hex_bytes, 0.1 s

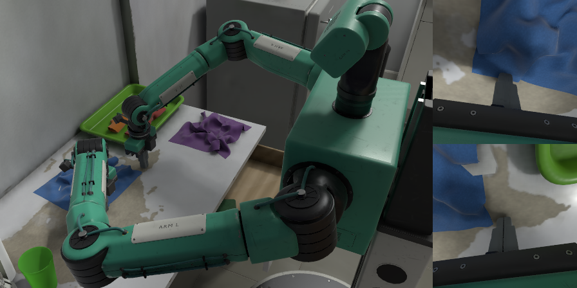R -227 924 1059, 1 100 0, 41 -1 91, 0. L -319 929 869, 0 100 0, 41 0 91, 0. Base. Camera 1692, 0 62 78, 100 -1 0

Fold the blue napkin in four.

7FF7F37BE800800800F4C8028007CD800800800F8D800800800
